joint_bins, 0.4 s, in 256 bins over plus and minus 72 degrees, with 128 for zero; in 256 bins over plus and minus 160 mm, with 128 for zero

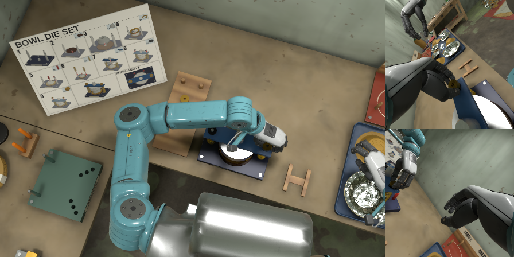R joints 46 95 -64 137 11 -9 69, 411 -256 250, 40 31 -86, 71 48 51, 19, tips 15 30 125, 23 64 125, 6 64 125. L joints 63 25 -70 107 70 -66 -12, 396 -21 157, 0 0 -100, -9 100 0, 21, tips 18 -28 124, 24 -64 125, 7 -63 125. Torso joints 352. Base. Camera 18 75 1489, 26 9 -96, 30 -95 -1

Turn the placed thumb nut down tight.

128 128 128 128 128 128 128 52 128 128 128 128 128 128 128 128 128 138 110 126 90 170 99 41 13 127 128 128 128 128 128 128 128 128 128 128 128 128
